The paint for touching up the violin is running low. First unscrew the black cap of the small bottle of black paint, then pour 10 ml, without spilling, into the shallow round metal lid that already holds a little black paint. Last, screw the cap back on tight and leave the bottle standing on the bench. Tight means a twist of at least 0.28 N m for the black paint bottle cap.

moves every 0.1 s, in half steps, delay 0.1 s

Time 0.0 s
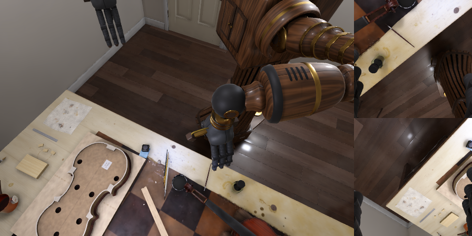C559 R448603404500600500530500405126t500425645i523574647m500574647r477574647e507574458 L533644313500600500470500595126t500576645i523426647m500426647r477426647e617569322

hold
R500494500 L500494500
R500484500e500484500 L500484500e500484500
R501470502e502464499 L501468502e500470500
R501454502e500462500 L501456502e500458500
R503446501e498462501 L503446501e501452502
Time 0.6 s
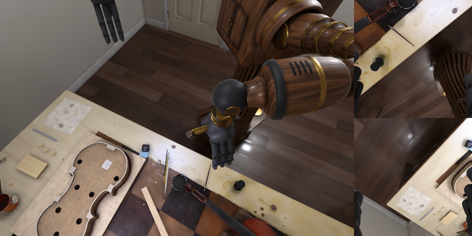C559 R448598404500600500530500405126t500425645i523574647m500574647r477574647e507570459 L533640313500600500470500595126t500576645i523426647m500426647r477426647e617565322

R500448500e500456500 L502448499e501452502
R500454500e500456500 L500454500e500456500
R499454498e500456500 L500454500e500454500
R499454498e500456500 L500454500e500456500
R500454500e500454500 L501454502e500456500
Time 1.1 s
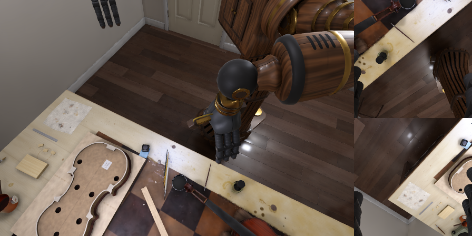C559 R448584404500600500530500405126t500425645i523574647m500574647r477574647e507558458 L533626313500600500470500595126t500576645i523426647m500426647r477426647e617552322

R500456500e500456500 L501456502e500456500
R500462500e500456500 L500464500e499460498
R500476500e502462499 L500476500e499472496
hold
hold
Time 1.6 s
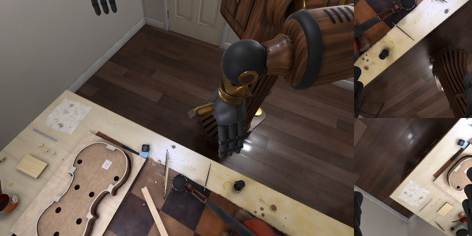C559 R448575404500600500530500405126t500425645i523574647m500574647r477574647e507546458 L533617313500600500470500595126t500576645i523426647m500426647r477426647e617541322

hold
hold
hold
R499504503500510500500t500506500i500494500m500494500r500494500 L495508497499502503500t500494500i500506500m500506500r500506500
R494512502499522498500t500512500i500488500m500488500r500488500 L487522492500504506500t500488500i500512500m500512500r500512500
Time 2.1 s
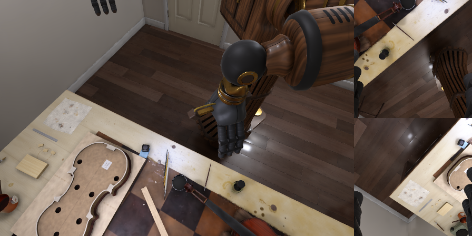C559 R448575404500600500529500404126t500425645i523573647m500573647r477573647e507546458 L533617313500600500470500595126t500576645i523426647m500426647r477426647e617541322

R488524502499538496500i500489500m500489500r500489500 L474542485502506514500t500488500i500512500m500512500r500512500
R484534501499554496500t500509499i500490499m500490499r500490499e484532501 L462558481502506520500t500490500i500511500m500511500r500511500
R482540502499564496500t500507499i500489499m500489499r500489499e479542499 L458568482504506524500t500493500i500511500m500511500r500511500
R480542504499566496500t500506500i500489500m500489500r500489500e480544502 L456568483503506528500t500494500i500511500m500511500r500511500
R483540506499566496500t500506500i500488500m500488500r500488500e482540504 L457568485504506530500t500494500i500511500m500511500r500511500
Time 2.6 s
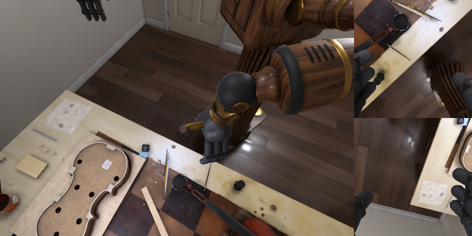C559 R444584405503600498483499401097t500439645i523555646m500555646r477555646e504553459 L523632308483599503476493597098t500560646i523445647m500445647r477445647e615548319

R485540505499568496500t500507500i500487500m500487500r500487500e484538503 L458568486502506533500t500493499i500504500m500504500r500504500
R486540502499568496500t500508500i500488500m500488500r500488500e484536501 L462570487503504535500t500492499i500504500m500504500r500504500
R484542503498566494500t500509500i500488500m500488500r500488500 L466570486501502535500t500491500i500503500m500503500r500503500
R484542503500566494500t500510500i500489500m500489500r500489500 L470570487499500536500t500499500
R485540505501566496500t500511500i500495500m500495500r500495500 L475568489498500539500t500489500i500509499m500509499r500509499
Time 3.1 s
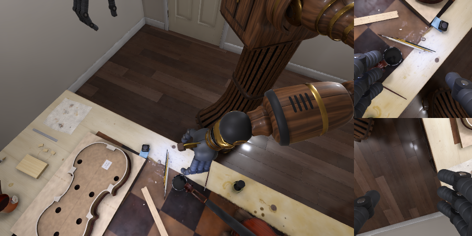C559 R439596406505600495428500431070t500449645i523537647m500537647r477537647e500564460 L512651305455589506484485597080t500551645i523453647m500453647r477453647e616563315

R485538507501568496500t500511500i500496500m500496500r500496500 L484564490496500539500t500497500i500501500m500501500r500501500
R486540509500568494500t500510500 L492560494494498540500t500490500i500504500m500504500r500504500
R487540511500568494500t500511500i500498500m500498500r500498500 L499558496490494539500t500501499i500496500m500496500r500496500e518544503
R488538508501564496500t500507498i500495499m500495499r500495499 L508552499489494537500i500497500m500497500r500497500e507518502
R489530506501552496500t500503499i500499500m500499500r500499500 L513538502490496528500e509518503
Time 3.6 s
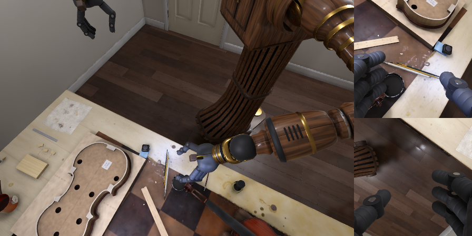C559 R435607407506599492401505488050t500463645i523532647m500532647r477532647e497574461 L509667302426567500487485598071t500545645i523457647m500457647r477457647e624582314

R492522507499538496500t500506499i500497500m500497500r500497500 L516526497490494520500t500502500e511518503
R499516504499530498500t500502500i500501500m500501500r500501500 L521520500490494516500e516520505
R499514504499530498500i500501500m500501500r500501500 L524516503492494515500e512516505
R496522506501540496500 L530518503488492521500e516516505
R487534511500556494500 L540524506481488525500e554560524
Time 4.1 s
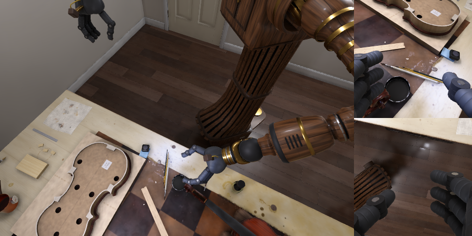C559 R434613408506599489403509524045t500468644i523530646m500530646r477530646e496581462 L515674302415552491484492598075t500547645i523455647m500455647r477455647e628587316

R485542511500564494500 L551526509480482528500e574580539
R489538510500566494500 L564520511477478526500e571572544
R495536510500566494500 L574514514476476525500e568562547
R495538512499566492500 L579508516476474523500e569560555
R493540511499568492500 L581504516477472520500e568554560
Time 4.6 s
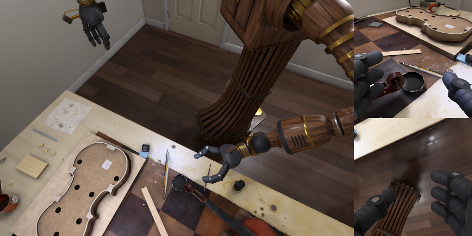C559 R430624411505599486435514575045t500468644i523531646m500530646r477530646e496591464 L531679304410526466466506594075t500548645i523455647m500455647r477455647e644603325

R491538511499568492500 L581502516480470517500e567554569
R491538511499566492500 L579504516483468514500
R494538513499566492500 L577504517485466513500
R496538514499568492500 L577508517489466512500
R496536514499568492500 L577514517493466511500
